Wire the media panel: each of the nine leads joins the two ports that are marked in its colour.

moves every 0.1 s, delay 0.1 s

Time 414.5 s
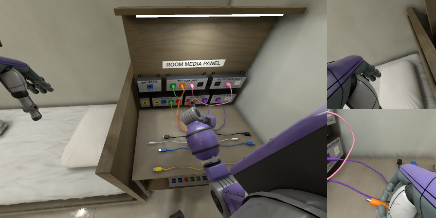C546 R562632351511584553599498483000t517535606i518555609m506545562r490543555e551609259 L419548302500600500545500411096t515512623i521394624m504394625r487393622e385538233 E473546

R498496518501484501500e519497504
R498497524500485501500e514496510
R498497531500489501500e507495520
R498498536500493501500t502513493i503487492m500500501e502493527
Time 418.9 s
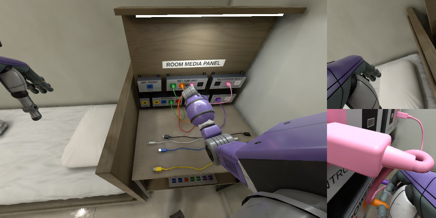C546 R559630386498591542600498508000t517535607i519555609m506545563r490543556e551596290 L419548302500600500545500411096t515512623i521394624m504394625r487393622e385538233 E473546

hold
R499498504
R499497505
R499497506
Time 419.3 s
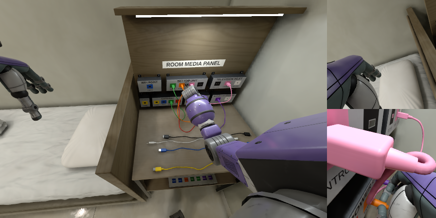C546 R559630387498591542600498508000t517536607i518555609m506545563r490543556e551596291 L419548302500600500545500411096t515512623i521394624m504394625r487393622e385538233 E473546

R499498507
R499498507
R499498508
hold
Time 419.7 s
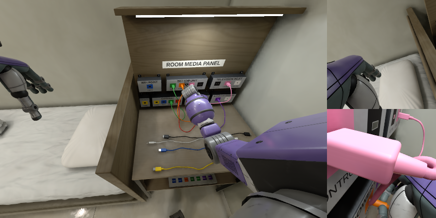C546 R559630388498591542600498508000t515536606i518555609m506545563r490543556e550595292 L419548302500600500545500411096t515512623i521394624m504394625r487393622e385538233 E473546

hold
hold
hold
hold
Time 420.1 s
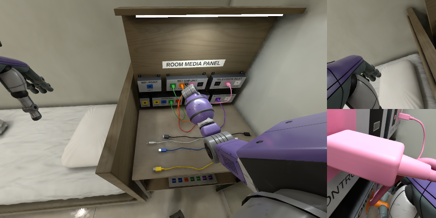C546 R559630388498591542600498508000t515536606i518555609m506545563r490543556e550595292 L419548302500600500545500411096t515512623i521394624m504394625r487393622e385538233 E473546

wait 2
R498498506
hold
R498497507
R498497507
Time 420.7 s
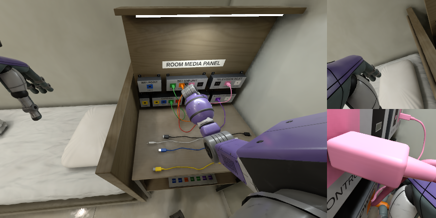C546 R559630388498591542600498508000t515536606i518555609m506545563r490543556e550595292 L419548302500600500545500411096t515512623i521394624m504394625r487393622e385538233 E473546

hold
hold
hold
R497497506
R497497507
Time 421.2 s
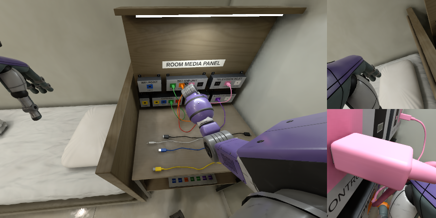C546 R558630389498591542600498508000t515536606i518555609m506545563r490543556e550595293 L419548302500600500545500411096t515512623i521394624m504394625r487393622e385538233 E473546

hold
R497497508
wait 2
R498498505
R499499503
